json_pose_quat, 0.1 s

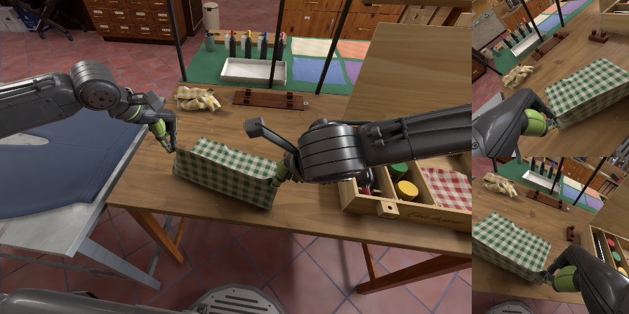R 362 -45 131, -11 25 -96, 95 -27 -18, 0, tips 20 42 125, 19 52 126, 7 45 63, -10 43 56, -22 42 51. L 440 233 129, -20 -12 -97, -95 25 17, 0, tips 14 -40 125, 17 -52 126, 7 -45 63, -10 -43 56, -22 -42 51. Base. Head 8 50. Camera 98 12 528, 63 9 -77, 14 -99 0
{"right": {"position": [0.362, -0.045, 0.131], "rotation": [0.133, -0.796, -0.590, -0.029], "gripper": 0.000, "thumb": [0.020, 0.042, 0.125], "index": [0.019, 0.052, 0.126], "middle": [0.007, 0.045, 0.063], "ring": [-0.010, 0.043, 0.056], "little": [-0.022, 0.042, 0.051]}, "left": {"position": [0.440, 0.233, 0.129], "rotation": [0.118, 0.614, -0.781, -0.016], "gripper": 0.000, "thumb": [0.014, -0.040, 0.125], "index": [0.017, -0.052, 0.126], "middle": [0.007, -0.045, 0.063], "ring": [-0.010, -0.043, 0.056], "little": [-0.022, -0.042, 0.051]}, "base": [0.000, 0.000, 0.000], "head": [0.141, 0.873]}

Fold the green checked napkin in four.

{"right": {"position": [0.365, -0.045, 0.134], "rotation": [0.134, -0.796, -0.589, -0.024], "thumb": [0.017, 0.060, 0.118], "index": [0.020, 0.033, 0.117], "ring": [-0.010, 0.044, 0.056], "little": [-0.021, 0.042, 0.051]}, "left": {"position": [0.444, 0.234, 0.132], "rotation": [0.119, 0.614, -0.780, -0.019], "thumb": [0.017, -0.059, 0.118], "index": [0.020, -0.034, 0.118], "little": [-0.021, -0.041, 0.051]}, "head": [0.142, 0.873]}
